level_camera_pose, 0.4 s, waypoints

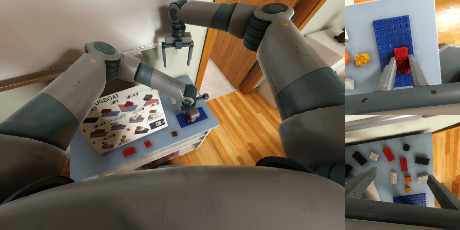R 26 495 624, 0 100 0, 100 0 8, 128. L 117 684 364, 19 98 8, 38 0 -92, 30. Base. Head -5 61. Camera 722, 0 87 49, 100 0 0
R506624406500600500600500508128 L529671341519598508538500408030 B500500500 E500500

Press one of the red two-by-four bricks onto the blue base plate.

L529672341519598508537500407000
